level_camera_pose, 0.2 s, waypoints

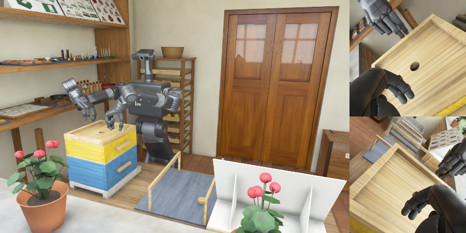R -501 424 1415, 0 100 0, 91 0 -41, 36, tips 15 21 124, 23 72 126, 7 72 125, -10 41 66, -21 39 59. L -306 425 1259, 0 100 0, 91 0 -42, 35, tips 15 -21 125, 23 -72 126, 6 -72 126, -10 -40 66, -22 -39 60. Base. Camera 785, 0 27 96, 100 -1 0
R375606604500600500591500459036t500500500i500500500m500500500r500500500l500500500 L423606565500600500591500458035t500500500i500500500m500500500r500500500l500500500 B500500500

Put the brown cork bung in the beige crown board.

R372606605500600500591500459036i500501500r500500499 L426606564500600499593500462051t500509500i500490500m500490500
